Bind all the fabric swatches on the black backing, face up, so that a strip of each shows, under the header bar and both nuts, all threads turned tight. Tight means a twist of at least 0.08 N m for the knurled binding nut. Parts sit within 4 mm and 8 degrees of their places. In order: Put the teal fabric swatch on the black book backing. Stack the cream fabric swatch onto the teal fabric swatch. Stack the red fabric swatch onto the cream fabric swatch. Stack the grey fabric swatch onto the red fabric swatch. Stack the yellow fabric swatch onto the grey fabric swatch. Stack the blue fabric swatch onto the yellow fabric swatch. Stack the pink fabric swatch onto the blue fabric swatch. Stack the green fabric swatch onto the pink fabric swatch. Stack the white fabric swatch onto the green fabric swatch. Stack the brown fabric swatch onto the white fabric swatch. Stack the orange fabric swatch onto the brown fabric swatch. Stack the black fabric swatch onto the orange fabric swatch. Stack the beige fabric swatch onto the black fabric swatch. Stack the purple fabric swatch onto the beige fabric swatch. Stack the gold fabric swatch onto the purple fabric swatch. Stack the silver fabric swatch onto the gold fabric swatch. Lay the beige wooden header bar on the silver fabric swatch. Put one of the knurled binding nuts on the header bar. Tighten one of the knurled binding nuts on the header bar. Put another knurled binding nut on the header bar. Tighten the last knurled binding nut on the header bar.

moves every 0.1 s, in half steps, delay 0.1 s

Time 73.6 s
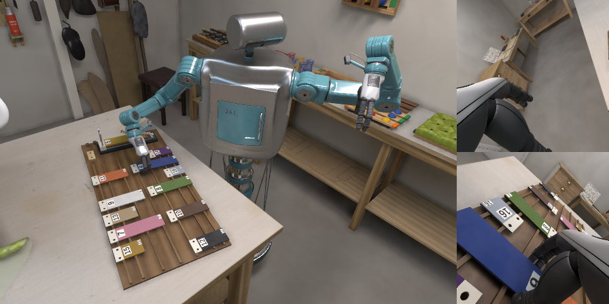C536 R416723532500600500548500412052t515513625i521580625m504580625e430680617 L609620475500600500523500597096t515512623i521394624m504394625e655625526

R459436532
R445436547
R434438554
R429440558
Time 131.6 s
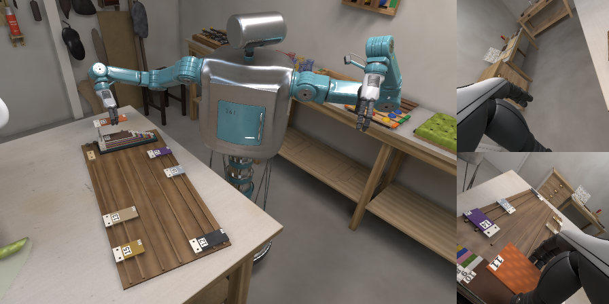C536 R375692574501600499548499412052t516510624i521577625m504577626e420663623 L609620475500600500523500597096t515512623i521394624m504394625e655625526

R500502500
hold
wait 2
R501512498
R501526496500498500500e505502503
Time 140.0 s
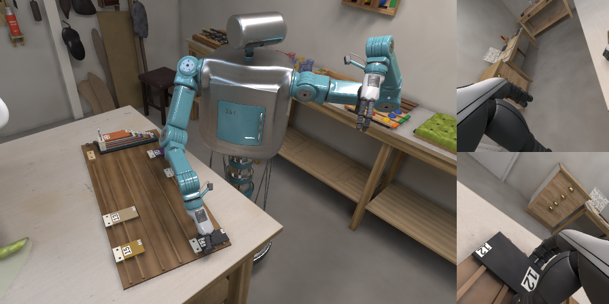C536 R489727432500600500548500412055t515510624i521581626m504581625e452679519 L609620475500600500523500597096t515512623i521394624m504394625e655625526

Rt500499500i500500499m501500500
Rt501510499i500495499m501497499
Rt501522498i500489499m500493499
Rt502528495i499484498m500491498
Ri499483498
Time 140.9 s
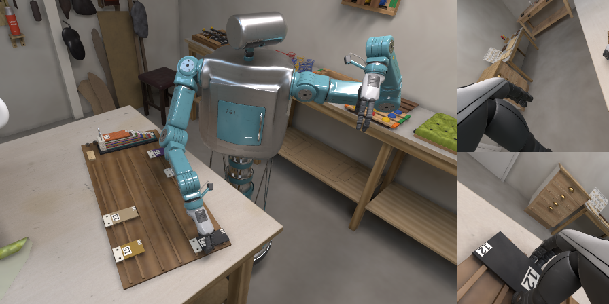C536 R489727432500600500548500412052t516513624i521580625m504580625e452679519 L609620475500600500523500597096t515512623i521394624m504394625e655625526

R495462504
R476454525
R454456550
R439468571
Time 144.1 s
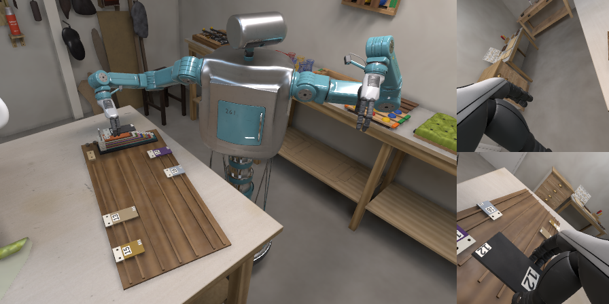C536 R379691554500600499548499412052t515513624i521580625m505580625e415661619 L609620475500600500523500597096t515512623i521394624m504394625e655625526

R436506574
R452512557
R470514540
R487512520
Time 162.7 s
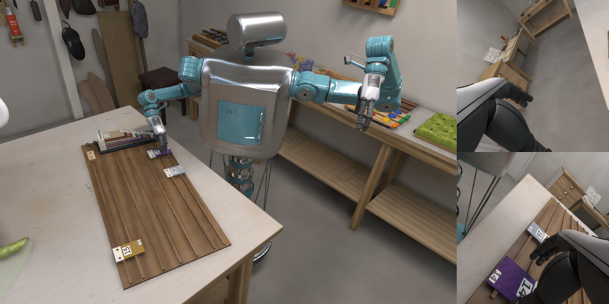C536 R430720563500600500547501412069t515505624i521589625m504589626e464675633 L609620475500600500523500597096t515512623i521394624m504394625e655625526

R500518500
hold
hold
R500508500t500502500i500498500m500498500
R498518501t500505500i500494500m500495500
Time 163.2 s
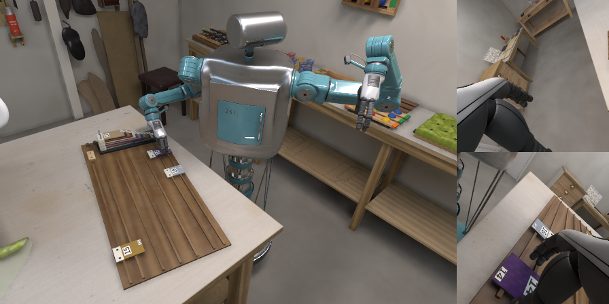C536 R430722563500600500548500412069t515505624i521589625m504589626e465676632 L609620475500600500523500597096t515512623i521394624m504394625e655625526

R498522501m500495500
R500518500t500505500i500495500m500495500
R500510500t500504500i500495500m500495500
R500504500t500504500i500495500m500495500
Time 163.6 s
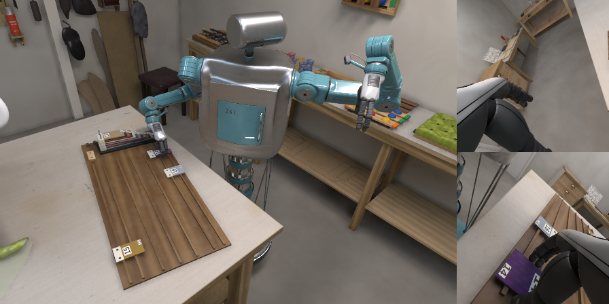C536 R430726563500600500548500412056t515511624i521582625m504582626e466677632 L609620475500600500523500597096t515512623i521394624m504394625e655625526

Rt500499500i500499500m500499500
Rt501510499i500495499m500497499
Rt501521498i500489499m500494499
Rt502528495i500484498m500491498
hold
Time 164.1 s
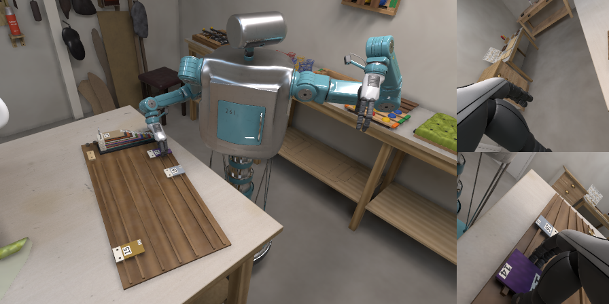C536 R430726563500600500548500412052t516513624i521580625m504581625e466677632 L609620475500600500523500597096t515512623i521394624m504394625e655625526

Rt502527495i499481497m500489498
Rt501527495
R500498500
R500480500
R494460500
R476440503
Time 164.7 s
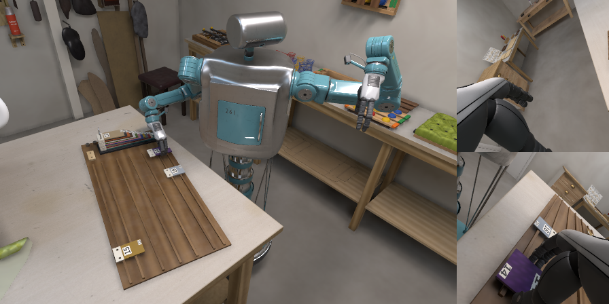C536 R429721563500600500548500412052t515513624i521580625m504580625e464675633 L609620475500600500523500597096t515512623i521394624m504394625e655625526

R454426507
R434422510499498498500
R422424512
R418426511
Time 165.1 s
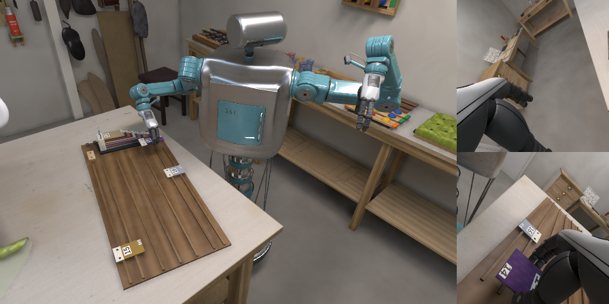C536 R415704565501600500548500412052t515513624i521580625m504580625e450671634 L609620475500600500523500597096t515512623i521394624m504394625e655625526

R416428511
R412434512
R406446514
R398466514
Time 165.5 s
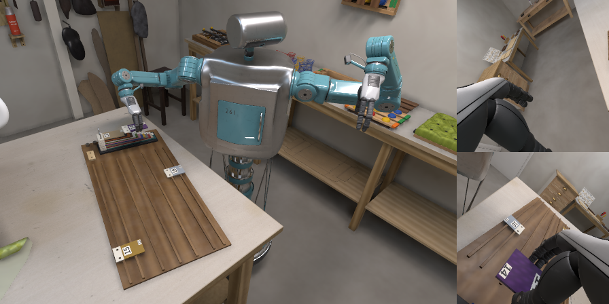C536 R398692567501600500548500412052t515513624i521580625m504580625e433664632 L609620475500600500523500597096t515512623i521394624m504394625e655625526

R394486515
R394498515
R402504515
R426510511
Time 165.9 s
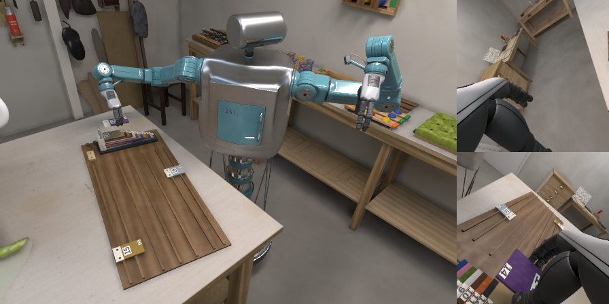C536 R374691570501600500548499412052t515513624i521580625m504580625e419659625 L609620475500600500523500597096t515512623i521394624m504394625e655625526

R452512507
R478510504
hold
R500502500501500502500
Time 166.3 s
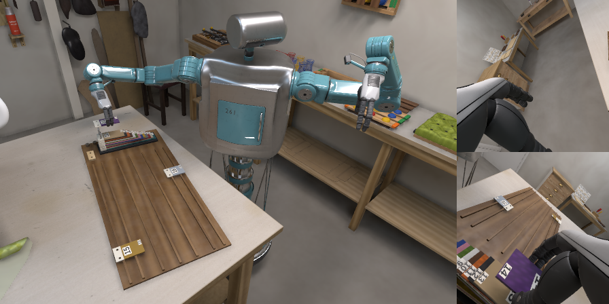C536 R370692571501600500548500412052t515513624i521580625m504580625e415658622 L609620475500600500523500597096t515512623i521394624m504394625e655625526

hold
R500502500
R501514502
R501528502
R501534502
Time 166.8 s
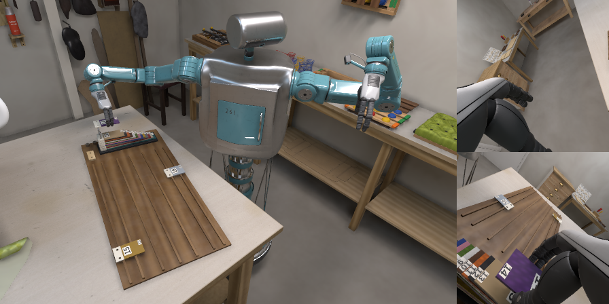C536 R370694571500600500548500412052t515513624i521580625m504580625e416659622 L609620475500600500523500597096t515512623i521394624m504394625e655625526

R501534502
R501526502
R500518500
R500510500
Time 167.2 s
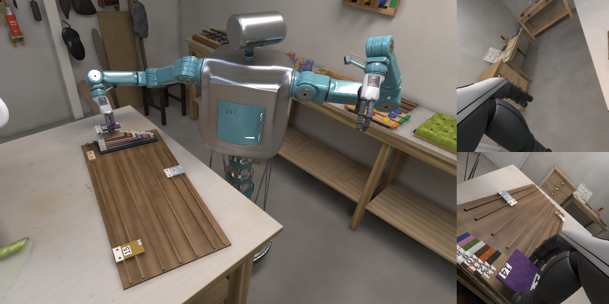C536 R370700572500600500548500412052t515513624i521580625m504580625e417661622 L609620475500600500523500597096t515512623i521394624m504394625e655625526

R500504500
hold
hold
R500516500
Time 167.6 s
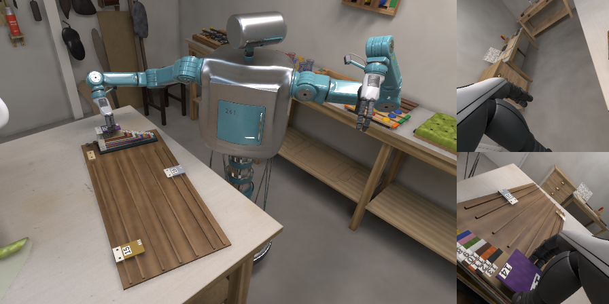C536 R370702572500600500548500412052t515513624i521580625m504580625e417661622 L609620475500600500523500597096t515512623i521394624m504394625e655625526

R500534500
R500538500
R499532498
R499518498
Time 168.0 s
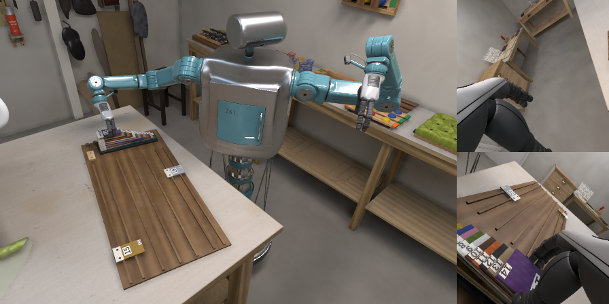C536 R370708571500600500548500412052t515513624i521580625m504580625e418663621 L609620475500600500523500597096t515512623i521394624m504394625e655625526

R500506500
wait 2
Rt500514498i500491499m500495499
R500504500t501500500i500499500m500499500
Rt500499500i500501500m500501500
Rt500499500i500502500m500502500
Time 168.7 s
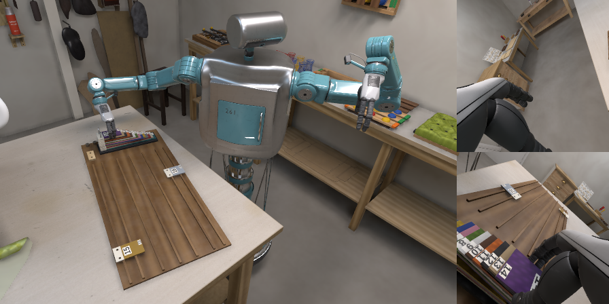C536 R370709571500600500548500412055t515511624i521580625m504581625e418663621 L609620475500600500523500597096t515512623i521394624m504394625e655625526

Rt500499500i500502500m500503500
Rt500498500i500503500m500503500
Rt500493500i500508500m500507500
Rt500495500i500509500m500505500
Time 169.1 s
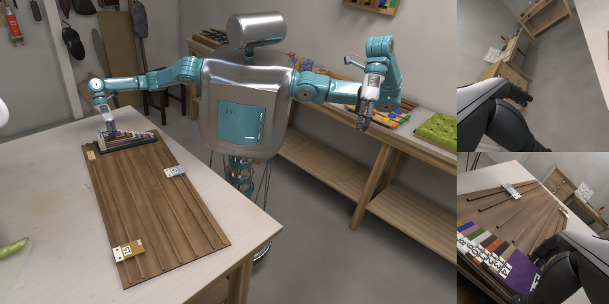C536 R370709571500600500548500412060t515509624i521584625m504584625e418663621 L609620475500600500523500597096t515512623i521394624m504394625e655625526

Ri500504500
hold
Ri500498500
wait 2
R500496500
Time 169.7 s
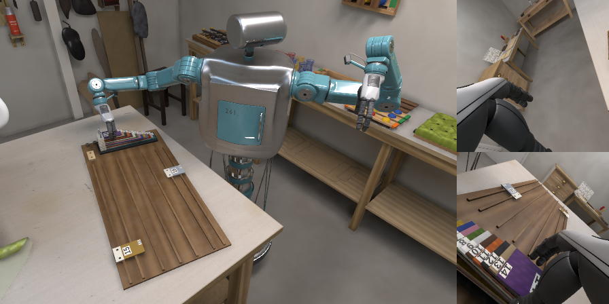C536 R370709571500600500548500412069t515505624i521589625m503588625e418663621 L609620475500600500523500597096t515512623i521394624m504394625e655625526

R501486498
R504472493
R514468469
R527480434
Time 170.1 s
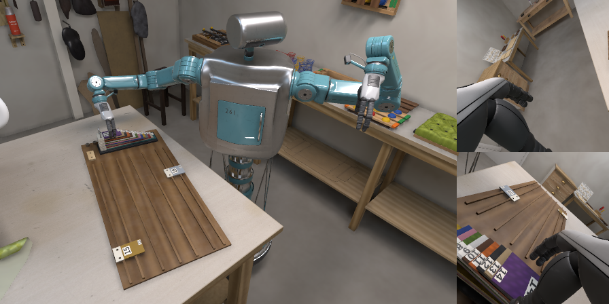C536 R371705569500600500548500412069t515504624i521589625m503588625e417663621 L609620475500600500523500597096t515512623i521394624m504394625e655625526

R536492407e487506485
R540498397e484504482
R538500394
R532504391
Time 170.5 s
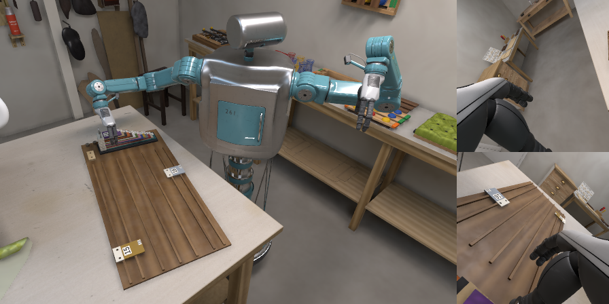C536 R379704548500600501548501412069t515504624i521589625m503588625e414664617 L609620475500600500523500597096t515512623i521394624m504394625e655625526

R525508391
R520510388
R518512387
R516514387
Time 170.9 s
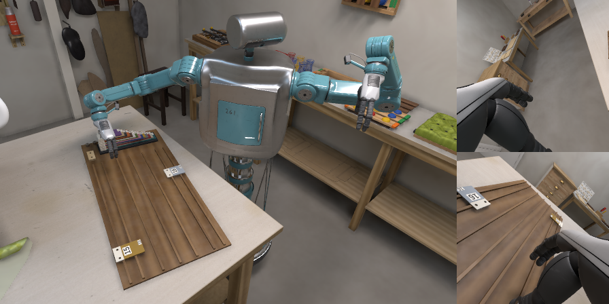C536 R385706525500600501548501413069t515504624i521589625m503588625e405662605 L609620475500600500523500597096t515512623i521394624m504394625e655625526

R516514387
R516514387
R515514390
R513514392
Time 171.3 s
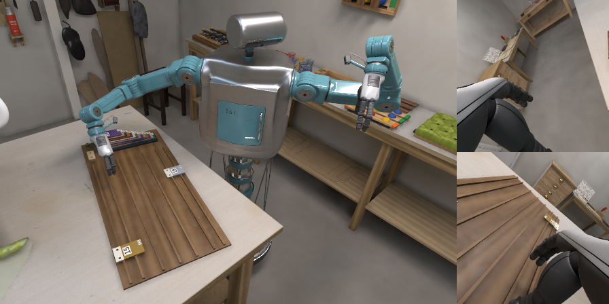C536 R389709501501600501548501413069t515504624i521589625m503588625e397659587 L609620475500600500523500597096t515512623i521394624m504394625e655625526

R513514390
R514514388
R516514387
R516512387
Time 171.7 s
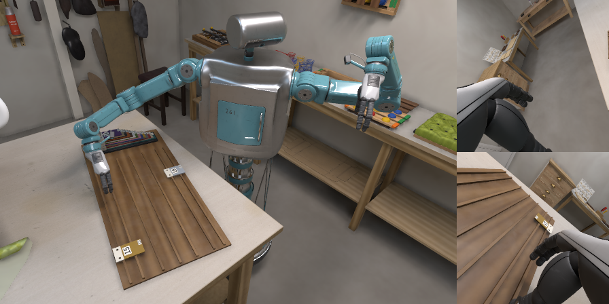C536 R392712478501600501548500412069t515504624i521589625m503588625e400666564 L609620475500600500523500597096t515512623i521394624m504394625e655625526

R516514389
R516516396
R513522415
R508526446
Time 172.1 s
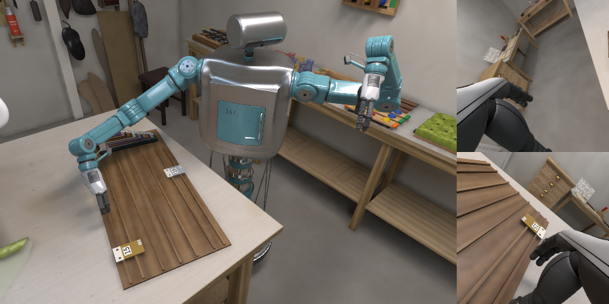C536 R396716455501600501549500413069t515504624i521589625m503588625e408666541 L609620475500600500523500597096t515512623i521394624m504394625e655625526

R503526474
R502514491
hold
hold
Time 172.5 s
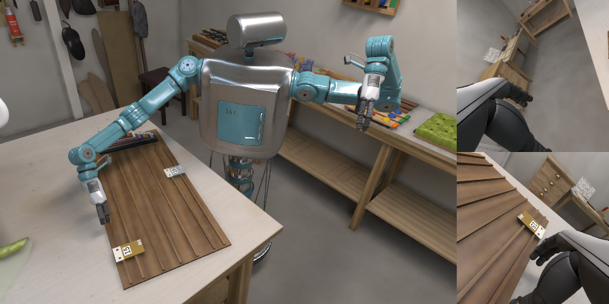C536 R396718453500600500548500413069t515504624i521589625m503588625e411666537 L609620475500600500523500597096t515512623i521394624m504394625e655625526

R498502501
hold
R500500500
B502502500
B507511500
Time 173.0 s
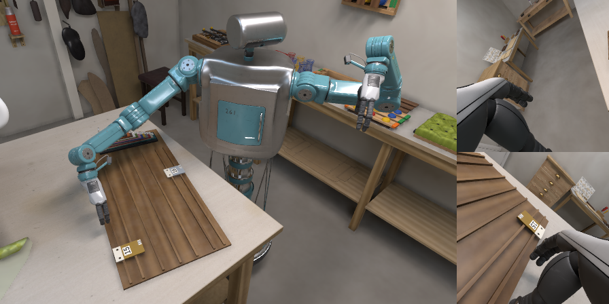C536 R396719453500600500548500412069t515504624i521589625m503588625e411666537 L609620475500600500523500597096t515512623i521394624m504394625e655625526

B516523500
B524534500
B530542500
B532546500
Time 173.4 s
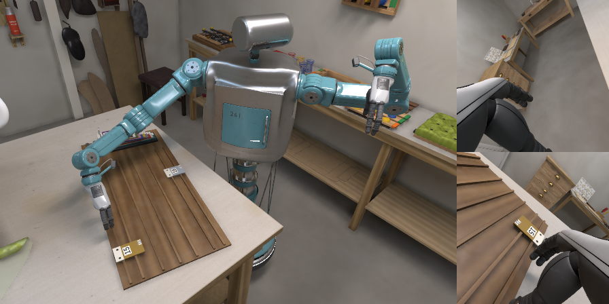C536 R405719443500600500548500412069t515504624i521589625m503588625e422666524 L618620465500600500523500597096t515512623i521394624m504394625e666625514

B532547499
B530543499
B525536500
B518526500
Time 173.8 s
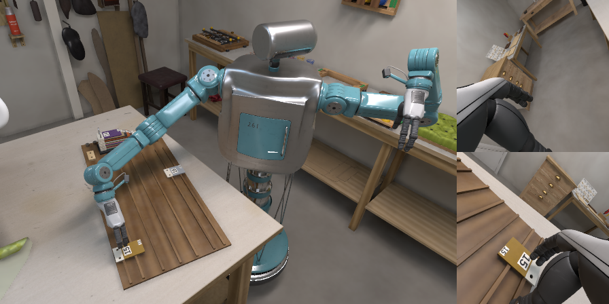C536 R421719425500600500548500412069t515504624i521589625m503588625e437666507 L635621446500600501523499597096t515512623i521394624m504394625e682625496

B510514500
hold
hold
hold
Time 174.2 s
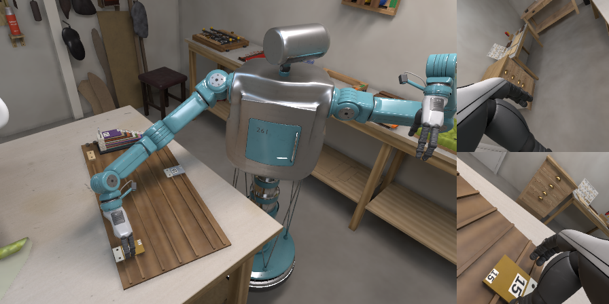C536 R426719420500600500548500412069t515504624i521589625m503588625e440666504 L639620442500600501523499597096t515512623i521394624m504394625e685625493

hold
hold
hold
hold
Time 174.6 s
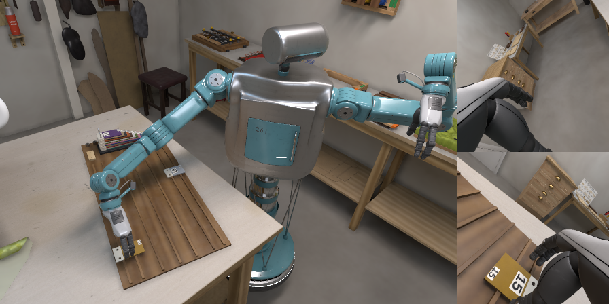C536 R425719420500600500548500412069t515504624i521589625m503588625e440666504 L639620442500600500523500597096t515512623i521394624m504394625e685625493

hold
hold
R500508500
R499514498
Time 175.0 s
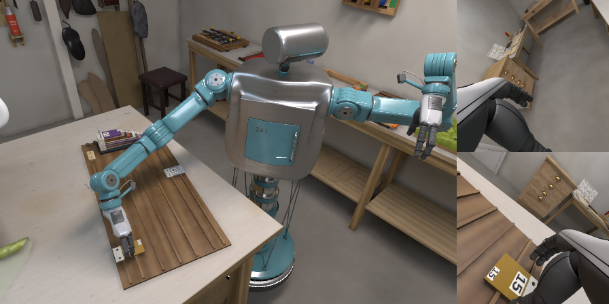C536 R425719420500600500548500412069t515504624i521589625m503588625e440666504 L639620442500600500523500597096t515512623i521394624m504394625e685625493

R499516498
R501514498
hold
hold
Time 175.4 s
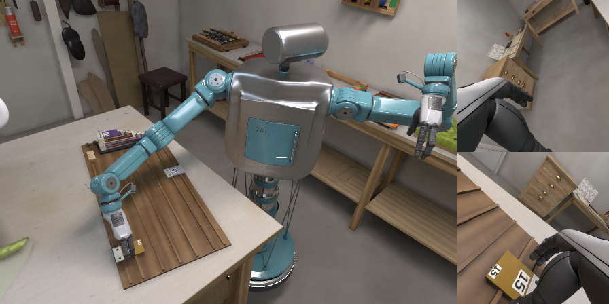C536 R425722420500600500548500412069t515504624i521589625m503588625e441666503 L639620442500600500523500597096t515512623i521394624m504394625e685625493

hold
R499510502t500505500i500494500m501495500
R499520502
R501524502i500495500m500495500
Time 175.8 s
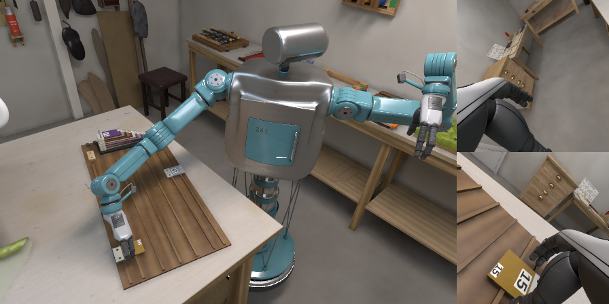C536 R425725420500600500548500412060t515508624i521584625m504584625e442667503 L639620442500600500523500597096t515512623i521394624m504394625e685625493

R500518500501502502500t500504500i500495500m500495500
R500512500t500504500i500495500m500495500
R500504500500500500500t500504500i500495500m500495500
Rt500504500i500498500m500499500
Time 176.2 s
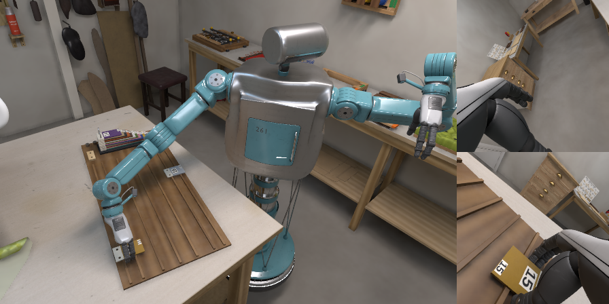C536 R425726420500600500548500412055t515510624i521580625m504580625e443667502 L639620442500600500523500597096t515512623i521394624m504394625e685625493

Rt501515499i500492499m500496499
Rt501525496i500486498m500493498
Rt501527495i500484497m500492498
Rt502528495i500482497m500490498
Rm500489498
Rt502527495
hold
R500490500
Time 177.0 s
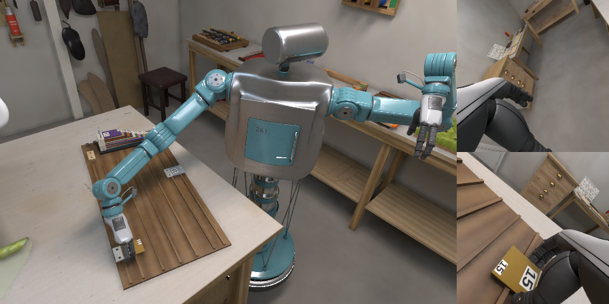C536 R425726420500600500548500412052t515512624i521579625m504580625e443667502 L639620442500600500523500597096t515512623i521394624m504394625e685625493

R500480500
R500482500
hold
hold
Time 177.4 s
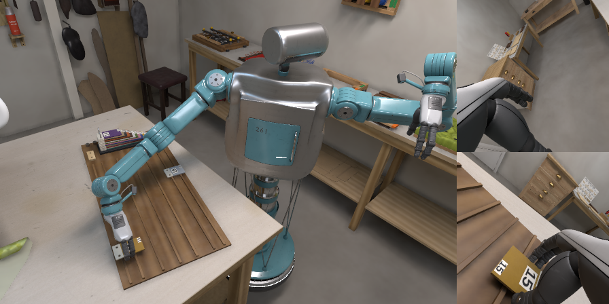C536 R425724420500600500548500412052t515512624i521579625m504580625e442667503 L639620442500600500523500597096t515512623i521394624m504394625e685625493

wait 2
R500498500 L500498500
R500488500e504492499 L501488502e500490500
R500470500e512476497 L501472502e501474502
R500454500498500501500e515462494 L501456502e501458504
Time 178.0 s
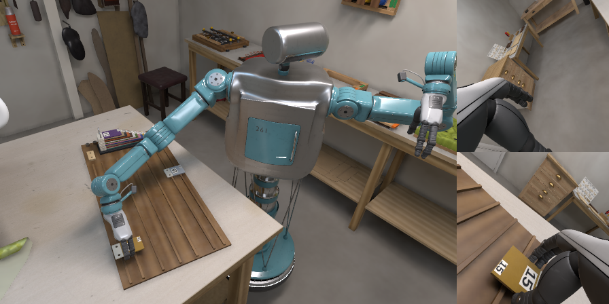C536 R425720420500600500548500412052t515512624i521579625m504580625e442665503 L639617442500600500523500597096t515512623i521394624m504394625e685623493

R501448502e515454494 L501450502e502448508
R500450500e514452492 L500450500e503446510
R500458500e516452489 L499458498e502450508
R500472500e518450484 L499470496e502464506
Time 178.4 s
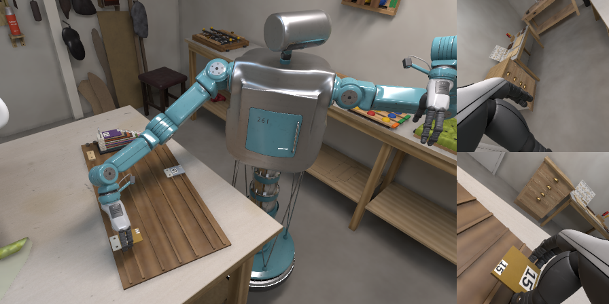C536 R425710420500600499548500412052t515512624i521579625m504580625e446655501 L639607442500600501523499597096t515512623i521394624m504394625e685611495

Re515468485 Le500484500
hold
hold
hold
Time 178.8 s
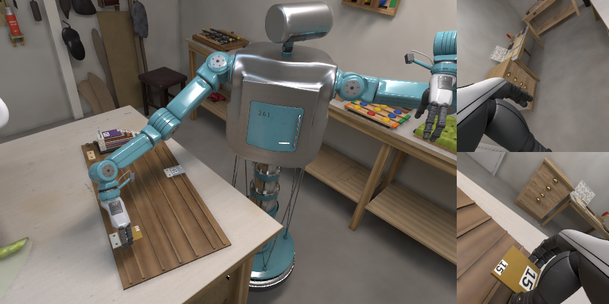C536 R425709420500600500548500412052t515512624i521579625m504580625e448651500 L639606442500600501523499597096t515512623i521394624m504394625e685609495

hold
B499499500
B496494500
R500500500 B490485500
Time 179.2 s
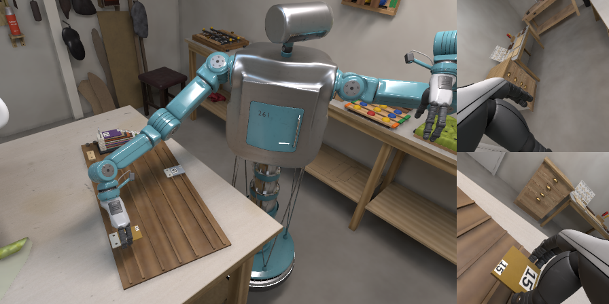C536 R425709421500600500548500412052t515512624i521579625m504580625e447651501 L638606442500600501523499597096t515512623i521394624m504394625e684609496

R499500502500500500500 B482474500
B476464499
L495496505 B471456499
B467451499
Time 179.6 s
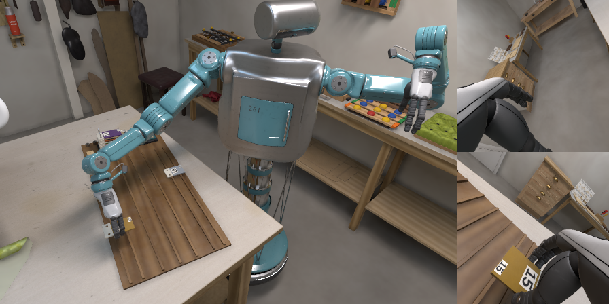C536 R410709437500600500548500412052t515512624i521579625m504580625e435651514 L624606458500600500523500597096t515512623i521394624m504394625e672609508

B466449500
B466449500
B467451499
B471456499
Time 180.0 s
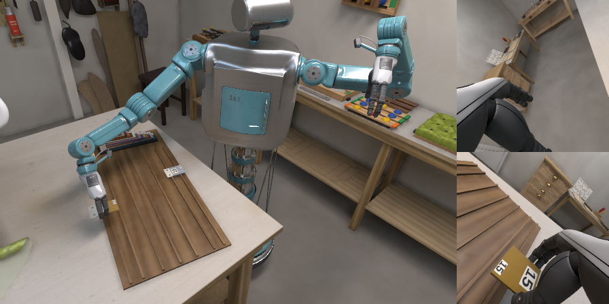C536 R394709455500600500547500412052t515512624i521579625m504580625e416651534 L607605475500600500523500597096t515512623i521394624m504394625e654609528

B476464500
R501500498 B482473500
B488483500
hold
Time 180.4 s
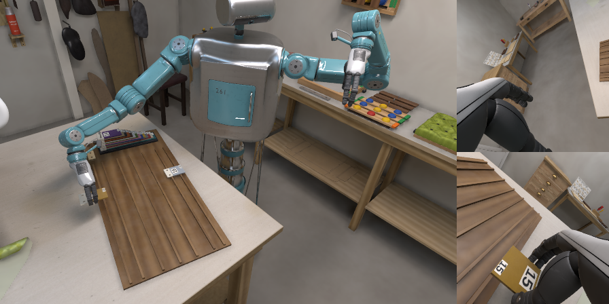C536 R383709466500600500547500412052t515512624i521579625m504580625e406651545 L596605487500600500523500597096t515512623i521394624m504394625e643609539

hold
hold
hold
hold
